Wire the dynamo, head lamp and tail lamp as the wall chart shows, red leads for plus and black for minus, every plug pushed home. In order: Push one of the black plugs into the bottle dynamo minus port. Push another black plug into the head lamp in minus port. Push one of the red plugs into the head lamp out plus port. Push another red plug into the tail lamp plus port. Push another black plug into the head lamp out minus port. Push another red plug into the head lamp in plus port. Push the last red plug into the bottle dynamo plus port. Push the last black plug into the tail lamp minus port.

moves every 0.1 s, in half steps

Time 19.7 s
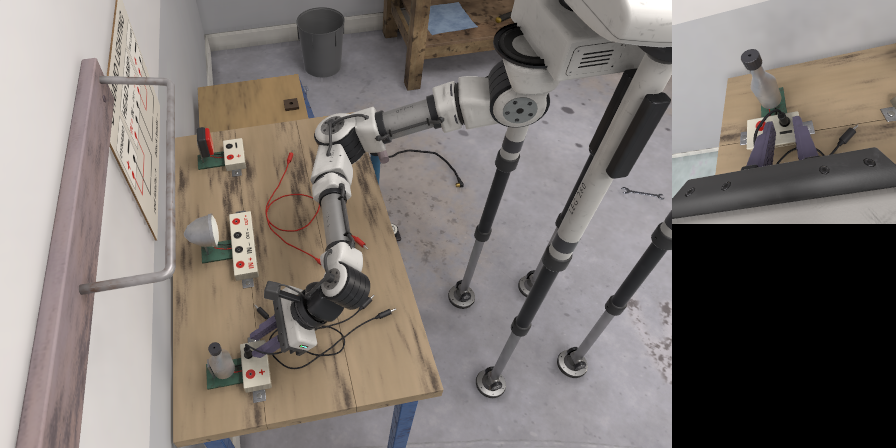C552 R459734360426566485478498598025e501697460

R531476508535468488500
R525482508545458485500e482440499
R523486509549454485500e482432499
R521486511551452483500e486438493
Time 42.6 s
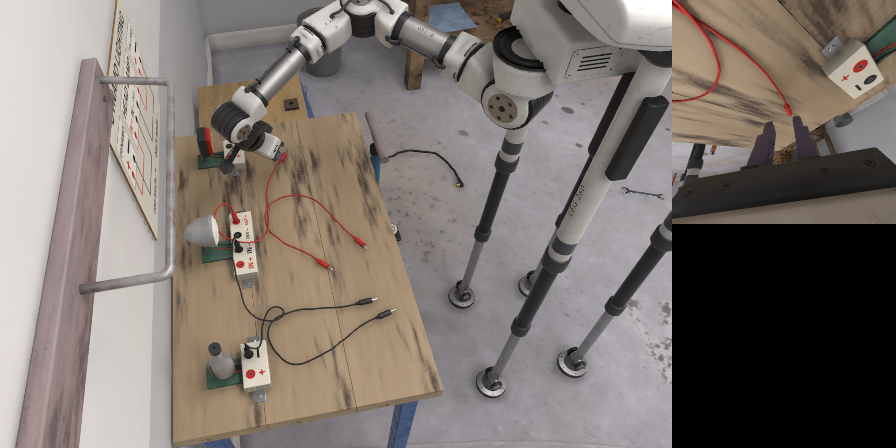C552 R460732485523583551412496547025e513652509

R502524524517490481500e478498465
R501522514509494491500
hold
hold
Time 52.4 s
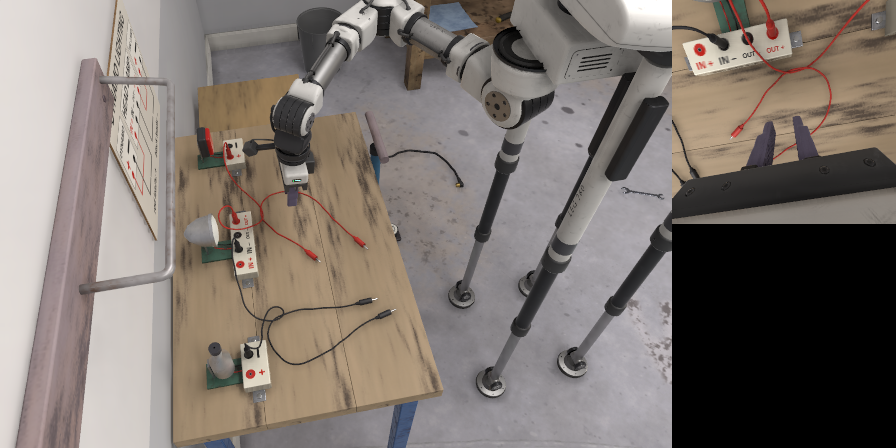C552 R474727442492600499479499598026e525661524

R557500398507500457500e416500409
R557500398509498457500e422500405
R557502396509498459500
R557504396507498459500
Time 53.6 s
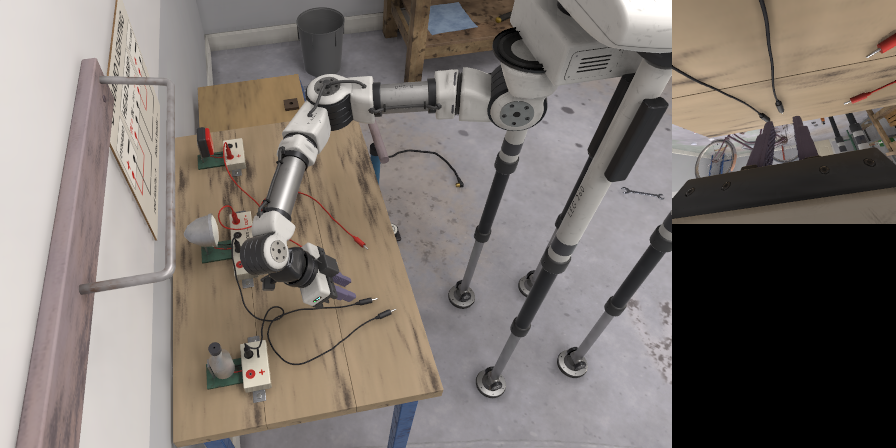C552 R504734389561578515476500597026e496677466

R507518491
R502510498
hold
hold
R504504502
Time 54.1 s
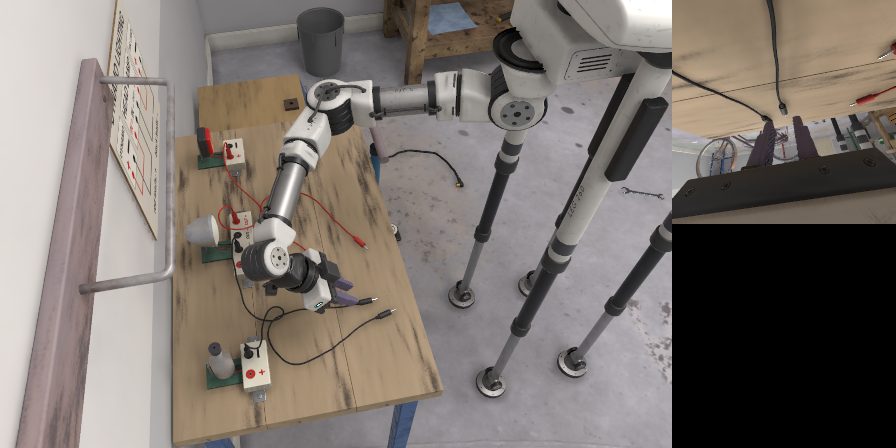C552 R505736388563576515476500597026e496679465

R508510501
R516522503e503504508
R524532504
R528538506
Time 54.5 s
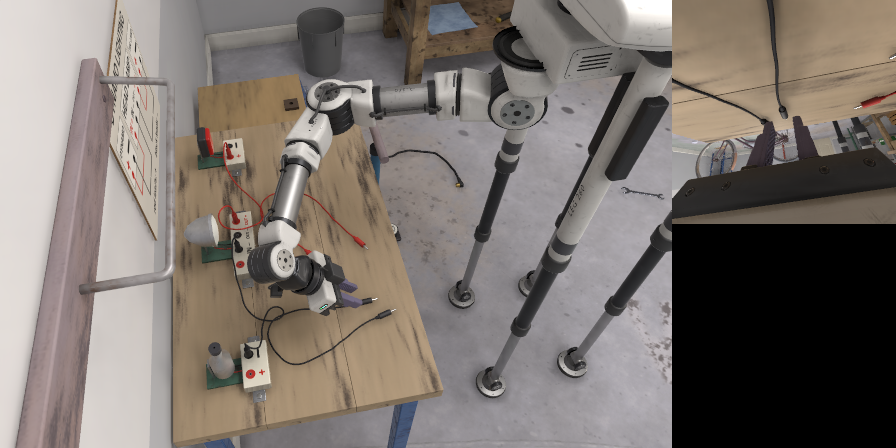C552 R508740389563577515476500597026e497680466

R526538506
R518528505500502502500
R512518503
R506508502
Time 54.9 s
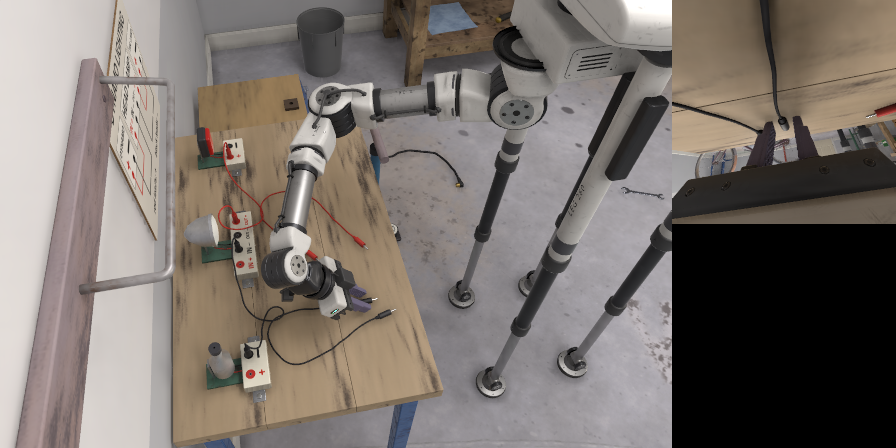C552 R513746390562577515477500597026e497684468

hold
hold
R502502500500500500474
hold
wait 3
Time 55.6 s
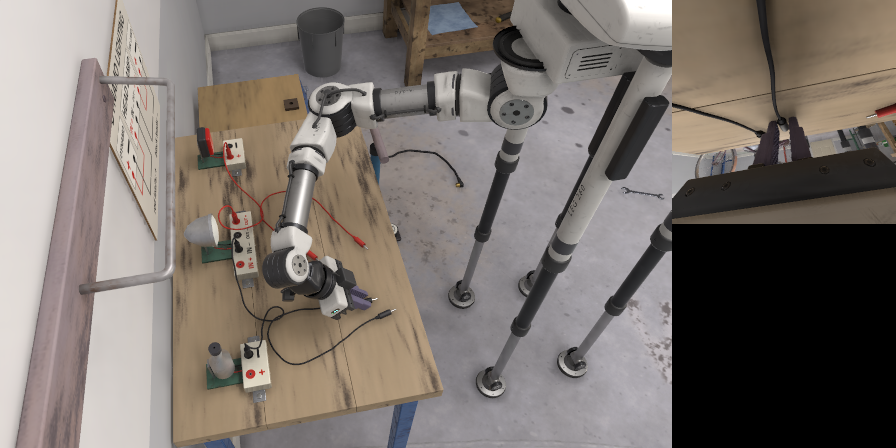C552 R513746390562577515477500597015e497684468

hold
R500502500
hold
R500496500
R498488502
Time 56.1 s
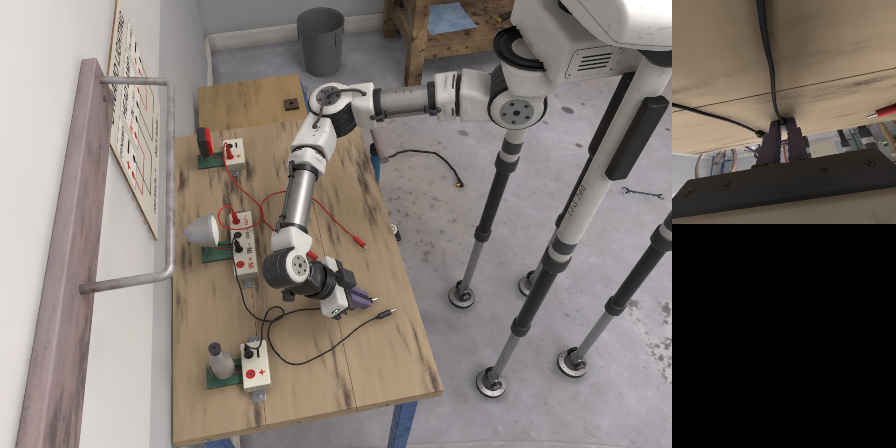C552 R513746390562577515477500597010e497684468

R489474511499500508500
R475460522495500520500
R458452537492500537500e502436554
R439452552489500549500e509420574
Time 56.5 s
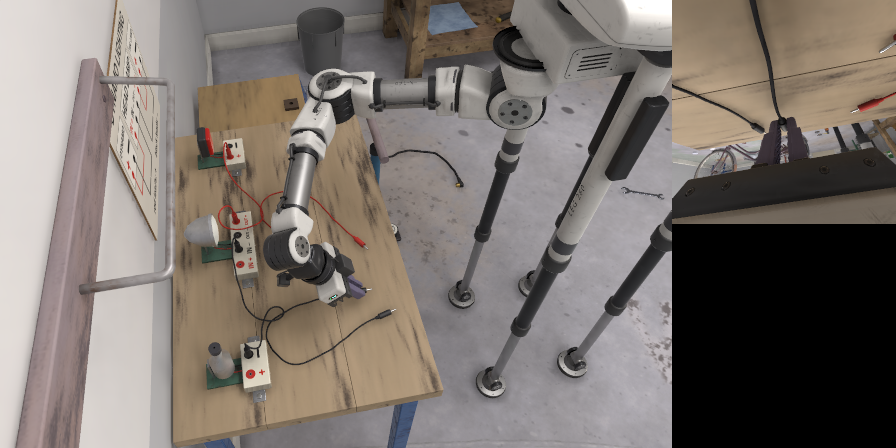C552 R508739394552585512477500597010e497677475

R426458563490502557500
R416464568488502559500
R412468568488502561500
R408474568488502563500
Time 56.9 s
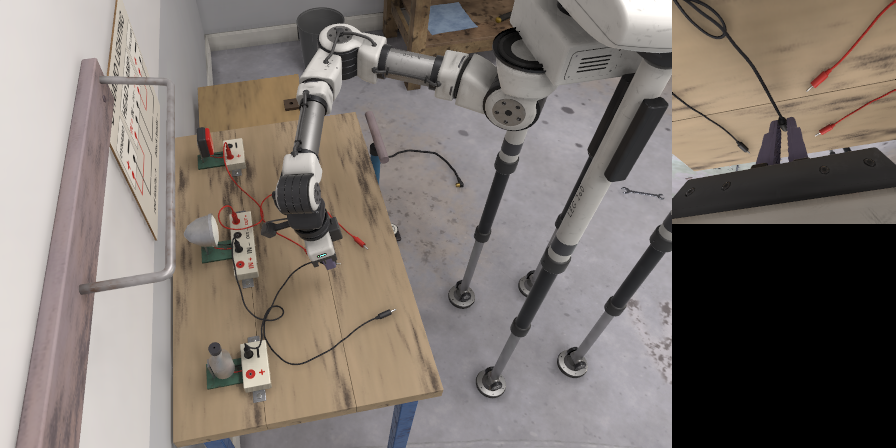C552 R494732405520598505478500598010e503663493

R406476568488502563500e548460585
R402480567488502563500e552468583
R400484565488502561500e553482579
R400488563488502563500e553500571
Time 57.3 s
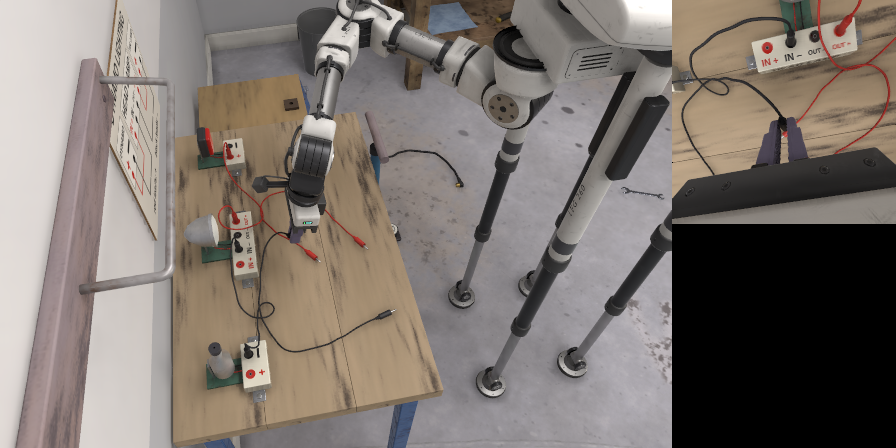C552 R473727419472596495480499598010e512657509

R396492559488502563500e548518561
R393498551488502563500e541536551
R400506539488502557500e530556536
R413514522489502549500e518564523
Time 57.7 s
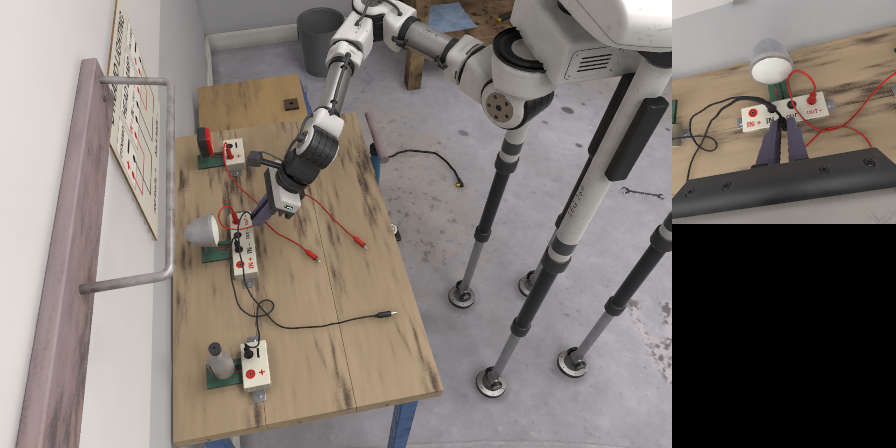C552 R452726429436576488481500598011e521663520

R434518508492500535500
R456520501497500518500
R476516500
hold
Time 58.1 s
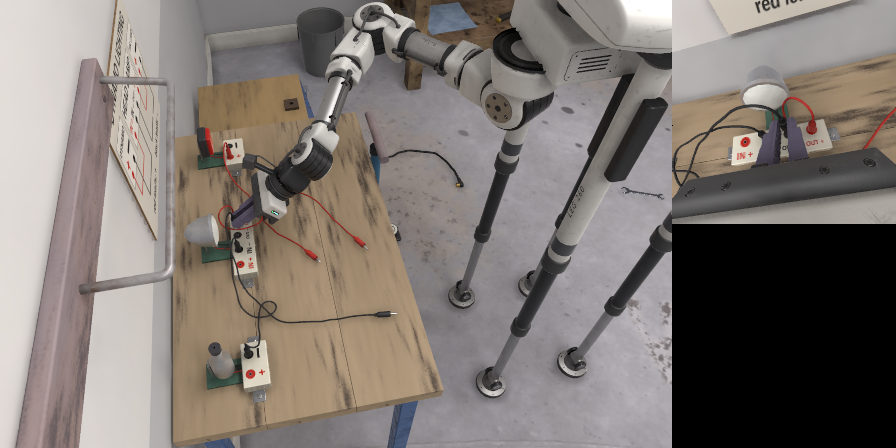C552 R443729430425564485481500598011e521671521

hold
R500500500
hold
hold
R502504496
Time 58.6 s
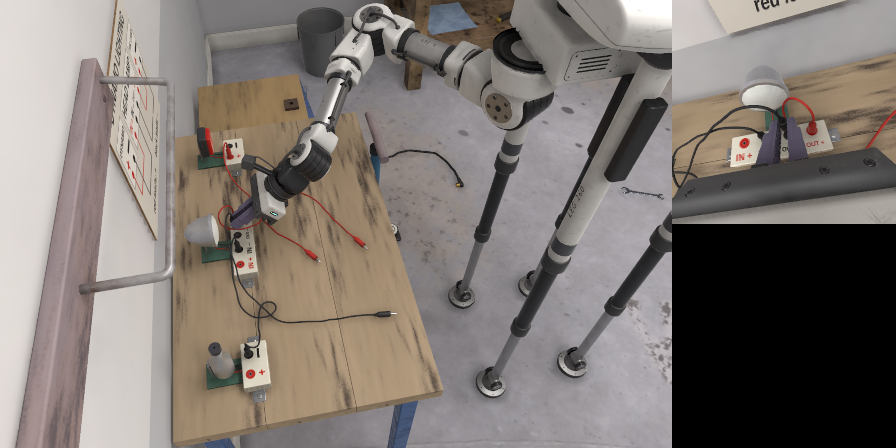C552 R442729430425564485481500598011e521671520

R501508492
R501514490
R501518492
R502516498
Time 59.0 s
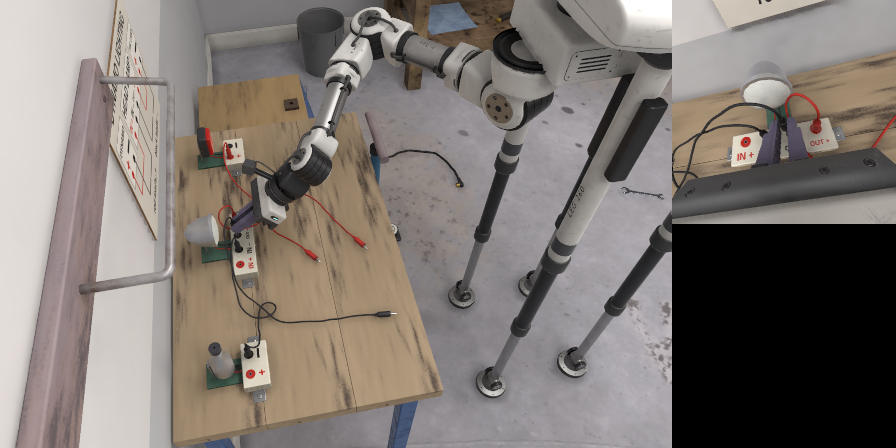C552 R443731429425564485481500598011e520673519

R500512504
R499506508
R499504508
R498502506
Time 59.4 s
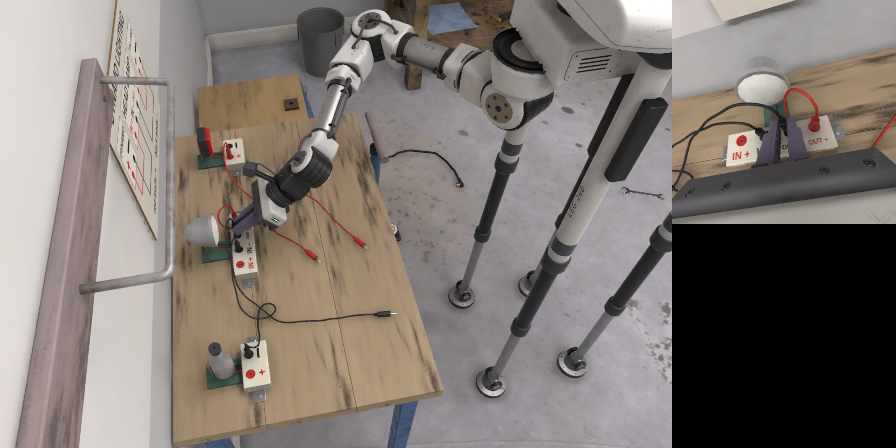C552 R442733430425564485481500598011e521675520

R498502504
R498506502
R500510500
R500514500e498502496
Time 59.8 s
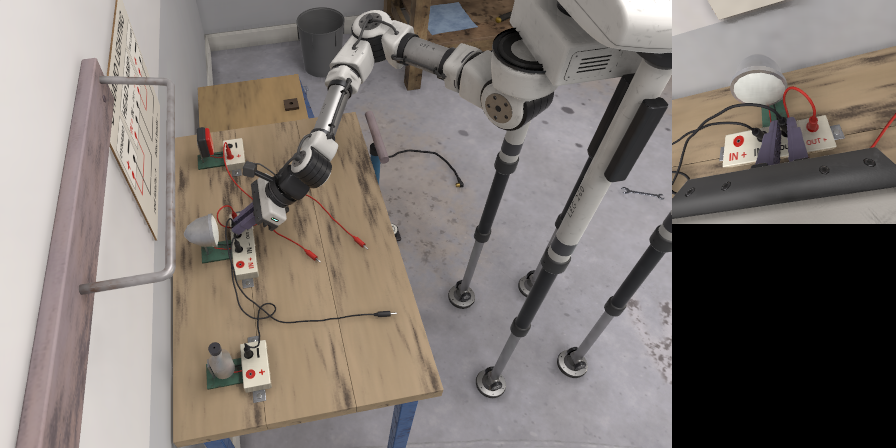C552 R442734430425564485481500598011e521675520

R500514500
R500514500
hold
hold
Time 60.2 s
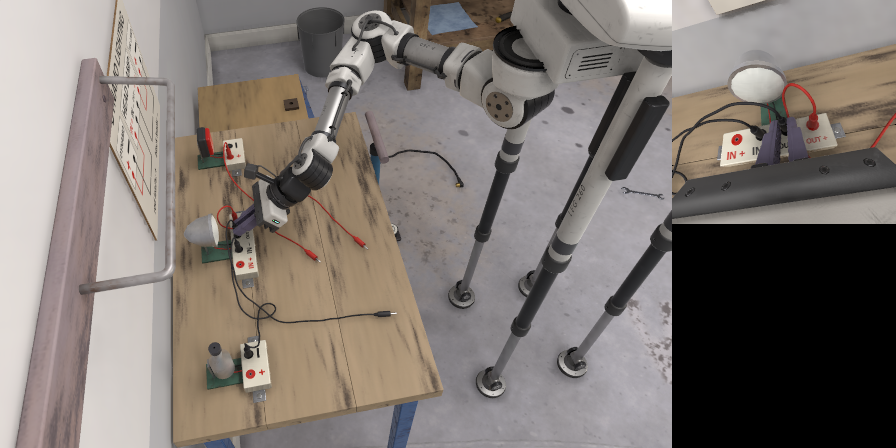C552 R442735430425564485481500598011e521675520

hold
hold
R498510500
R498520500
R498526500
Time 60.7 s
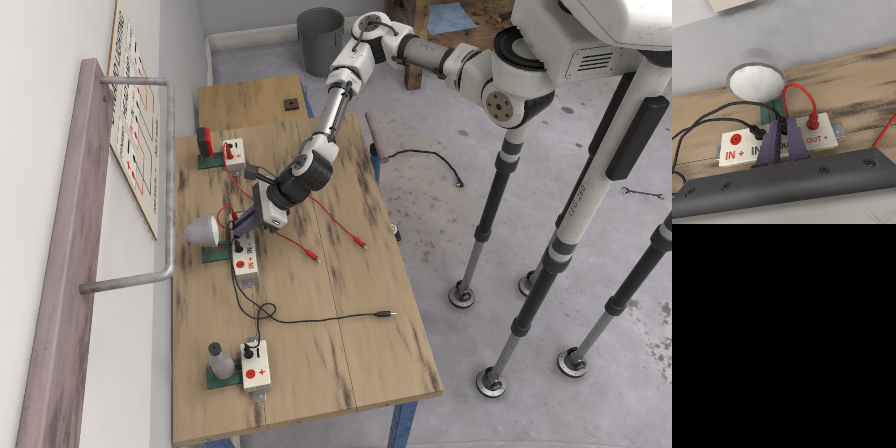C552 R442736430424564485481500598011e521676520

R498530500
R498530500
hold
R500512500
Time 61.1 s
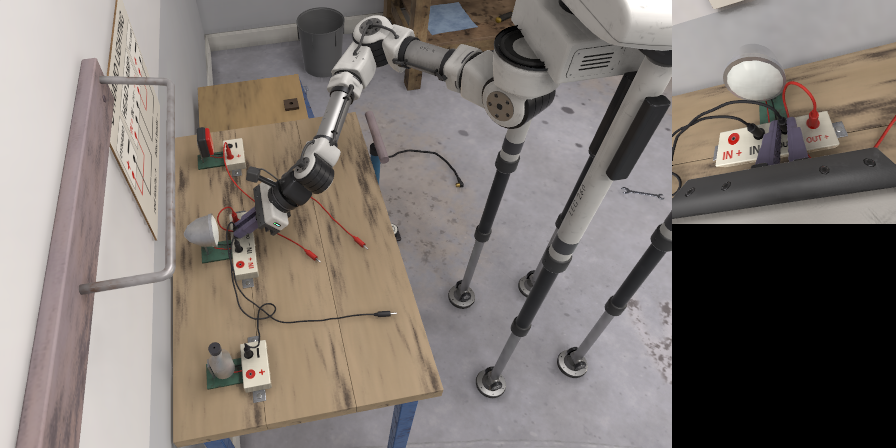C552 R442738430423562485481500598011e521679520

R500500500
R500496500
hold
hold
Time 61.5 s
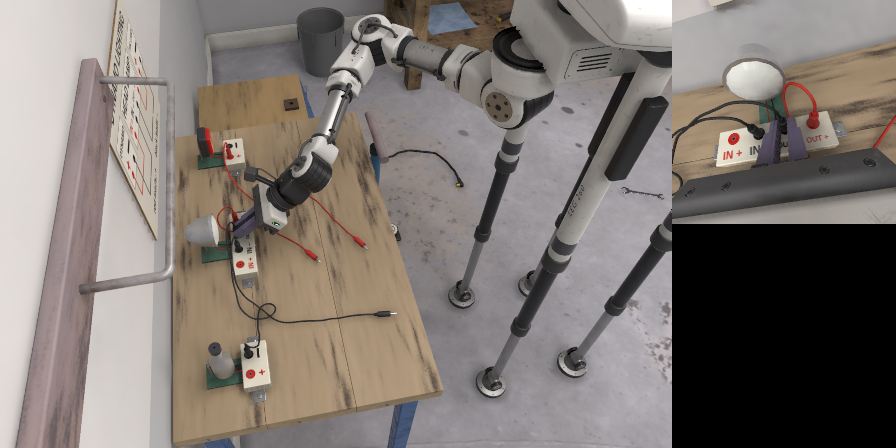C552 R442738430425564485481500598011e521677520

R500496500500500500515
hold
hold
hold
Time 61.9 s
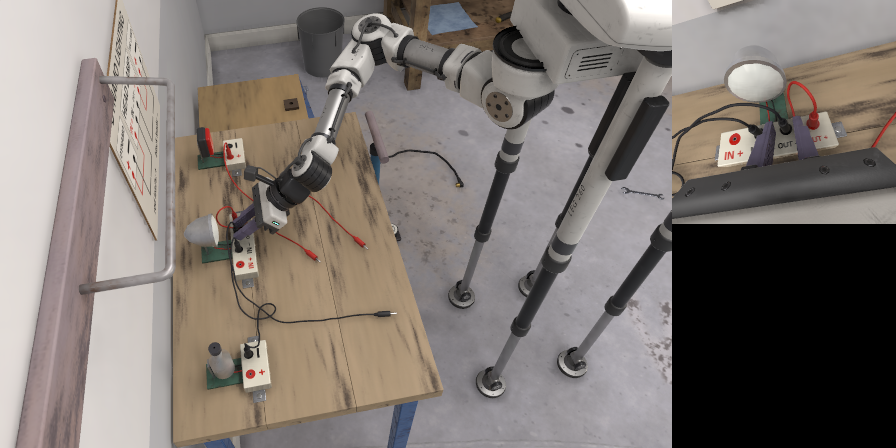C552 R442737430425564485481500598026e521677520

hold
R506496502e500492500
R514488503e504488506
R530478504498502496500e509482509
R540472505495506486500e511476513
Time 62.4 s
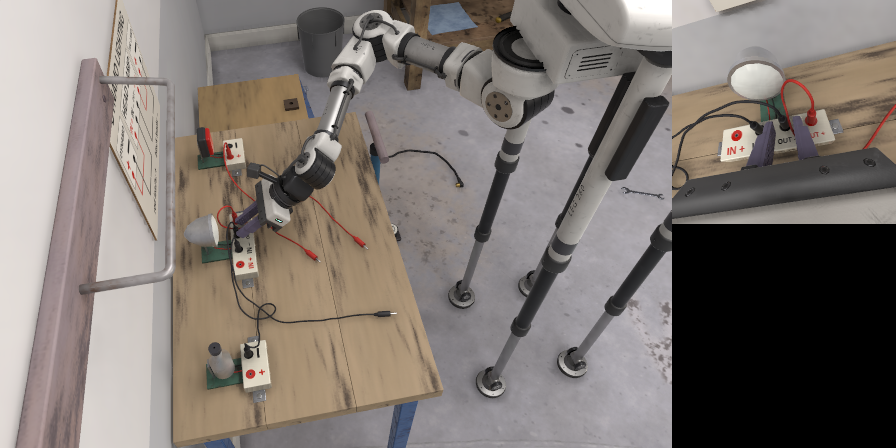C552 R445735431425565486481500598026e522675521

R542474505490514471500e502466504
R540482505487522455500e494462496
R540486501484526447500e487464489
R542486499482526443500e489476491
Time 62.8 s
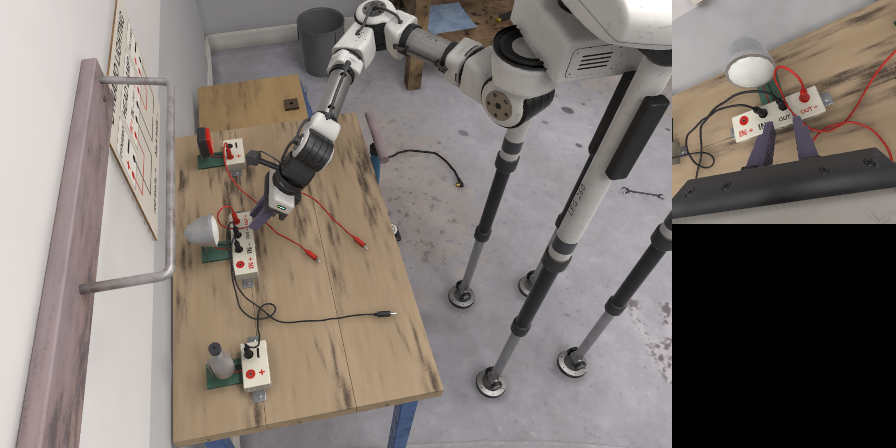C552 R452731432440579488493510599026e522668521

R546486497482528441500e489488491
R546482497482528441500e489496491
R546486493482528441500e487504489
R546488491482526443500e489514489
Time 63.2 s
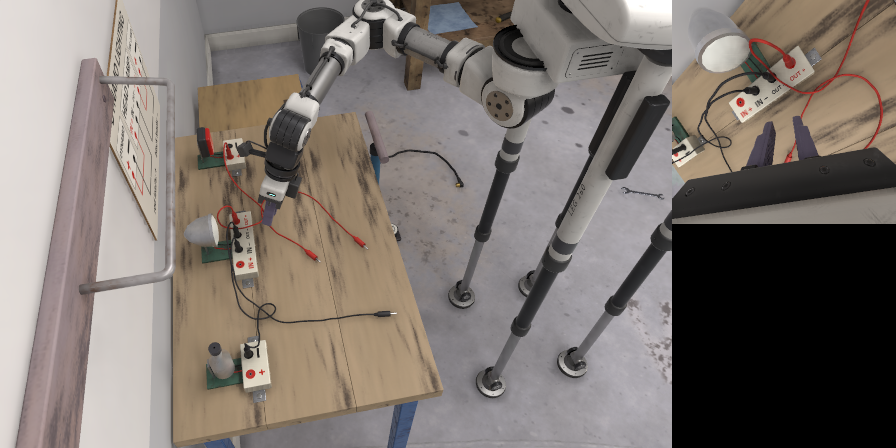C552 R461728432472595486518519596026e520667519

R547494487482526443500e489520489
R547500485482528441500
R543510483482528441500
R535514482482528443500
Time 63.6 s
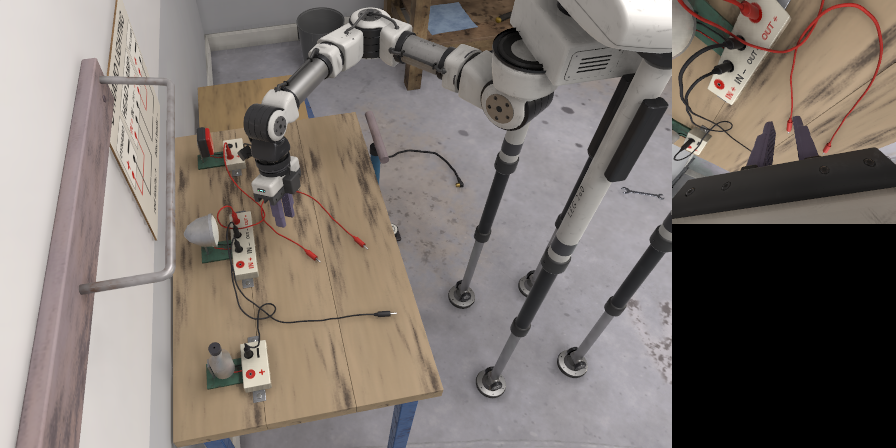C552 R471727429512596475547517587026e518672517

R531522484482526445500
R525526484482524445500e495550484
R517526487485522453500
R511524489490518463500
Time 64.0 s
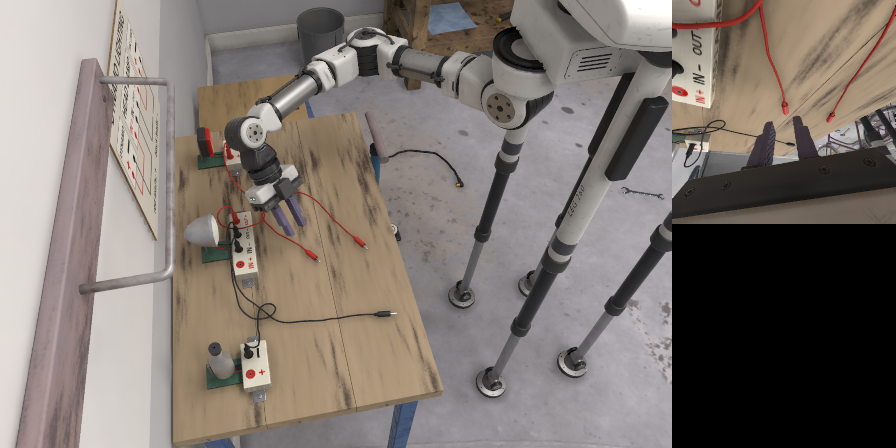C552 R476731426537585462563507577026e517682514

R510524493494512476500
R506520496497506488500
R504512498498502496500
hold
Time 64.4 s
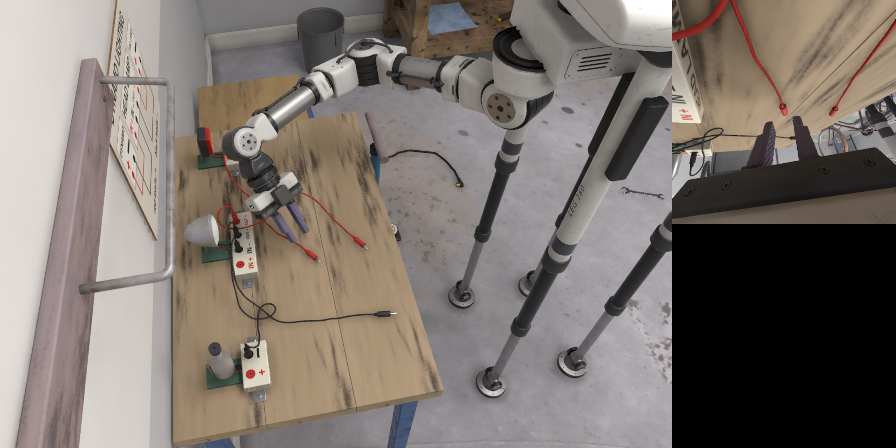C552 R478736425546577456569500572026e517687513

R500502500
hold
hold
R502504498
R508510493
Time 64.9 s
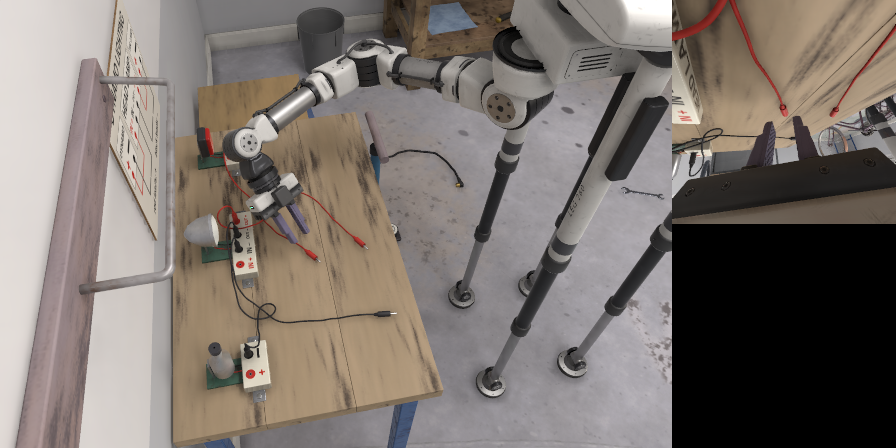C552 R478737424546577455569500572026e517687513

R513522487500502500500
R519532483
R521538481500502500500
R521538479500502500500
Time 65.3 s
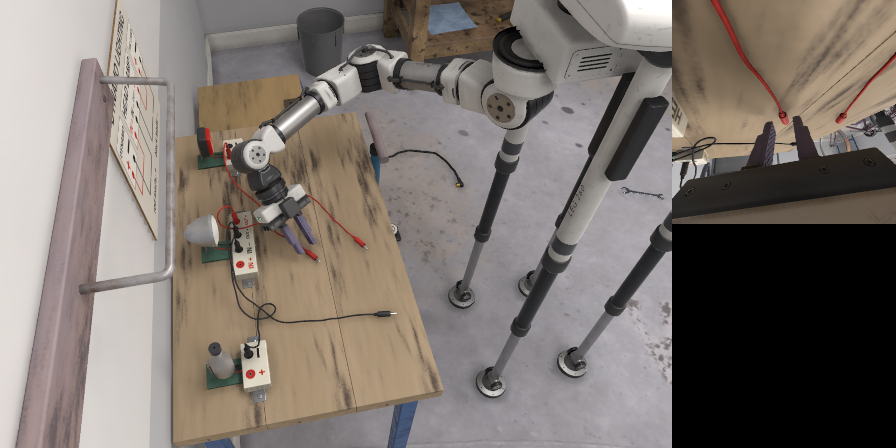C552 R482743421546577455570500571026e518691513

R515530485
R509520489
R504510496
hold
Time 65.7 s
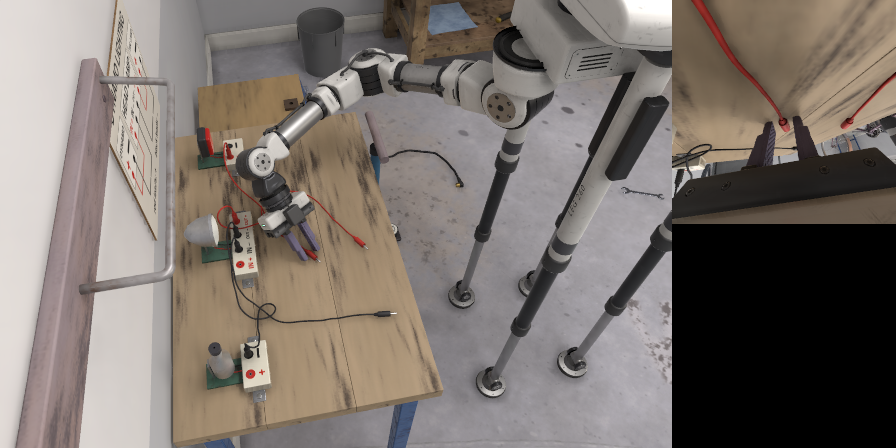C552 R483746420545577454571500571025e519693512

hold
R504506498500500500474
hold
hold
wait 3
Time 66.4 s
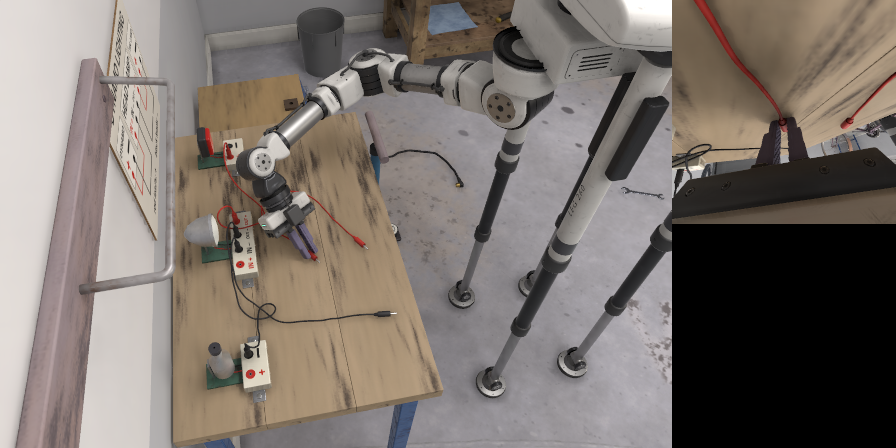C552 R484746419545577454571500571011e519694512

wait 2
R502502498
R502492498e496488500
R500480498503494510500
R492464499508488524500
R486458499512482537500
